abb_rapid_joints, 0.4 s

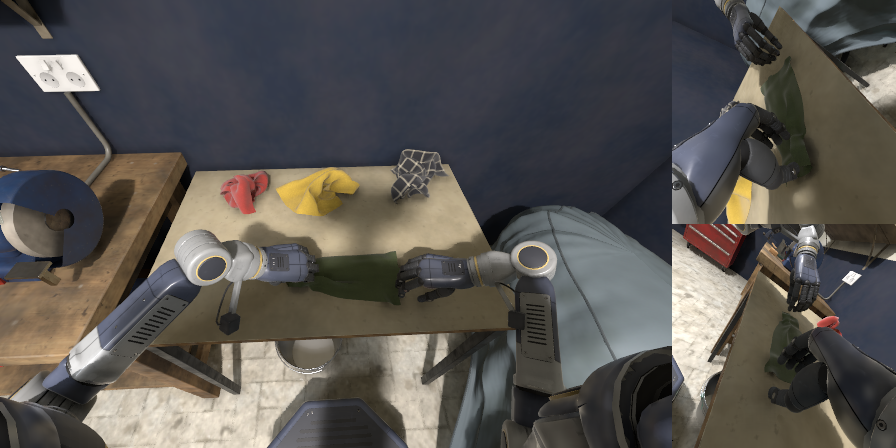R joints 83 19 -63 100 78 -103 -76, 366 -192 837, 6 35 -93, 20 91 36, 35, tips 15 22 125, 21 71 125, 4 71 126, -12 72 121, -28 74 109. L joints 61 44 -90 115 58 -67 -47, 411 74 857, 35 1 -94, -6 100 -1, 34, tips 15 -22 124, 21 -72 125, 4 -72 125, -12 -72 121, -27 -74 110. Torso joints 545. Base. Head -3 50. Camera 109 -5 1402, 64 -3 -77, -5 -100 0
T_ROB_R: MoveAbsJ [83.3,18.7,-62.9,100.2,77.5,-103.0,-75.7], vmax, fine, tool0;
T_ROB_R: g_MoveTo 34.6;
T_ROB_R: Set_thumb [15.1,21.6,124.9];
T_ROB_R: Set_index [21.0,70.9,125.4];
T_ROB_R: Set_middle [4.0,71.4,125.6];
T_ROB_R: Set_ring [-12.3,71.6,121.2];
T_ROB_R: Set_little [-27.7,73.9,109.4];
T_ROB_L: MoveAbsJ [61.2,43.9,-89.8,115.5,57.6,-67.2,-46.6], vmax, fine, tool0;
T_ROB_L: g_MoveTo 34.4;
T_ROB_L: Set_thumb [15.2,-22.3,124.3];
T_ROB_L: Set_index [20.8,-71.7,125.2];
T_ROB_L: Set_middle [4.2,-71.8,124.8];
T_ROB_L: Set_ring [-12.4,-71.9,121.5];
T_ROB_L: Set_little [-27.2,-73.7,109.6];
Set_torso [545.2];
Set_base [0.0,0.0,0.0];
Set_head [-3.1,49.9];

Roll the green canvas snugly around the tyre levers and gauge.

T_ROB_R: MoveAbsJ [84.5,17.1,-62.2,106.3,71.9,-99.3,-65.9], vmax, fine, tool0;
T_ROB_R: g_MoveTo 33.7;
T_ROB_R: Set_thumb [15.0,22.2,124.8];
T_ROB_R: Set_index [21.1,71.1,124.8];
T_ROB_R: Set_middle [4.0,71.7,125.4];
T_ROB_R: Set_ring [-12.2,71.7,121.2];
T_ROB_R: Set_little [-27.5,73.9,109.3];
T_ROB_L: MoveAbsJ [59.1,42.6,-84.8,115.4,53.5,-70.8,-32.0], vmax, fine, tool0;
T_ROB_L: Set_thumb [15.3,-21.5,124.2];
T_ROB_L: Set_index [20.8,-71.6,125.2];
T_ROB_L: Set_middle [3.8,-72.2,124.9];
T_ROB_L: Set_ring [-12.4,-72.0,121.5];
T_ROB_L: Set_little [-27.2,-73.9,109.6];
Set_base [0.2,0.0,0.0];
